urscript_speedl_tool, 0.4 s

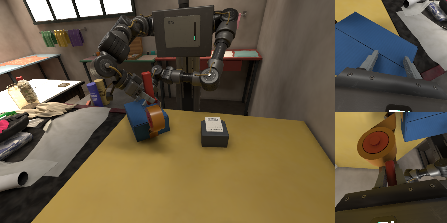R -96 298 563, 62 75 24, -40 4 92, 22. L -199 446 815, -56 62 -55, -70 0 72, 70. Base. Camera 1366, -4 54 84, 100 8 0

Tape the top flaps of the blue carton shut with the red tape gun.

speedl(in_tool([0.027, 0.012, 0.063, -0.05, 0.00, 0.01]), a=5) # right
rq_move(255) # right
speedl(in_tool([0.000, 0.000, 0.000, 0.00, 0.00, 0.00]), a=5) # left
rq_move(93) # left
set_base([0.000, 0.000, 0.000])
